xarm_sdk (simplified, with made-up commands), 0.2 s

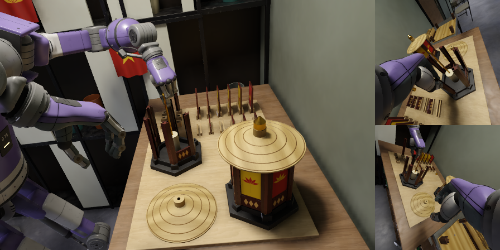R 380 -190 286, 1 0 -100, 77 64 1, 34, tips 15 22 124, 21 72 125, 4 71 125, -12 72 122. L 463 176 185, 3 -1 -100, -50 87 -3, 0, tips 16 -38 124, 16 -59 125, 6 -45 62, -10 -43 56. Base. Camera 588 -561 564, -8 84 -54, 99 0 -15
right.set_servo_cartesian([379.6, -190.0, 285.6, 179.7, 0.3, 129.9])
right.set_gripper_position(304)
right.move_thumb(14.6, 22.3, 123.9)
right.move_index(20.9, 71.8, 125.2)
right.move_middle(4.1, 71.5, 124.9)
right.move_ring(-12.4, 72.2, 121.7)
left.set_servo_cartesian([463.3, 176.3, 184.8, -178.6, 1.1, -150.2])
left.set_gripper_position(0)
left.move_thumb(15.7, -37.9, 124.2)
left.move_index(15.6, -59.5, 125.1)
left.move_middle(6.5, -44.7, 62.5)
left.move_ring(-9.9, -43.2, 55.7)
base.move(0.0, 0.0, 0.0)

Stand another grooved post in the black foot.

right.set_gripper_position(307)
right.move_thumb(14.6, 22.0, 123.9)
right.move_index(20.9, 71.9, 125.2)
right.move_middle(4.1, 71.8, 124.7)
right.move_ring(-12.4, 72.0, 121.7)
left.set_servo_cartesian([463.3, 176.3, 184.9, -178.6, 1.1, -150.2])
left.set_gripper_position(19)
left.move_thumb(15.7, -35.1, 124.4)
left.move_index(15.6, -61.5, 125.3)
left.move_middle(6.4, -44.2, 63.1)
left.move_ring(-9.9, -43.3, 55.8)
base.move(0.1, 0.0, 0.0)
